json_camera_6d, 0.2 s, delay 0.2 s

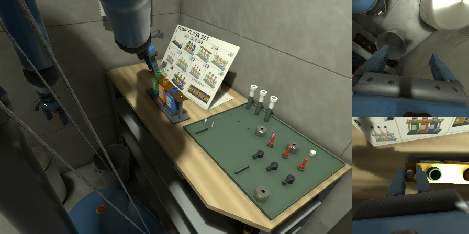R -108 -236 1023, 24 62 75, 64 49 -60, 28. L -595 15 1075, -2 79 61, -92 -26 30, 94. Base. Camera 1290, 2 -79 -61
{"right": {"position": [-0.108, -0.236, 1.023], "rotation": [0.734, -0.620, 0.277, 0.637, 0.486, -0.598], "gripper": 0.028}, "left": {"position": [-0.595, 0.015, 1.075], "rotation": [-0.402, 0.551, -0.731, -0.915, -0.263, 0.305], "gripper": 0.094}, "base": [0.000, 0.000, 0.000]}

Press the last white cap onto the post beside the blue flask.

{"right": {"position": [-0.096, -0.258, 0.996], "rotation": [0.744, -0.613, 0.267, 0.624, 0.492, -0.607], "gripper": 0.032}, "left": {"position": [-0.595, 0.015, 1.075], "rotation": [-0.402, 0.551, -0.731, -0.915, -0.263, 0.305], "gripper": 0.094}, "base": [0.000, 0.000, 0.000]}
